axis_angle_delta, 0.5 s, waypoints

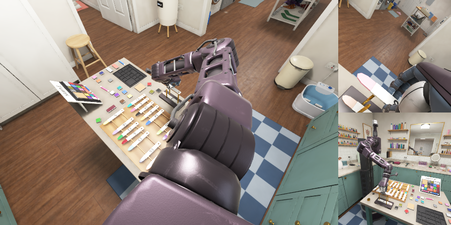R 321 -584 111, 5 -4 -100, -28 -96 2, 14, tips 13 26 105, 20 52 105, 6 52 106, -9 36 47, -18 35 43. Base. Head -64 56. Camera 82 -67 706, 24 -50 -83, -90 -44 0

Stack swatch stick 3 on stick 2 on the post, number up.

position: -0.1 0.2 -2.5; rotation: 0.03 0.10 0.99 0.6; gripper: 0.0; thumb: 0.1 1.1 -0.3; index: -0.1 -0.6 -0.2; middle: 0.0 -0.6 -0.2; ring: 0.0 0.0 0.0; little: 0.1 -0.1 0.0
base: 0.0 0.0 0.0
head: 0.1 0.0
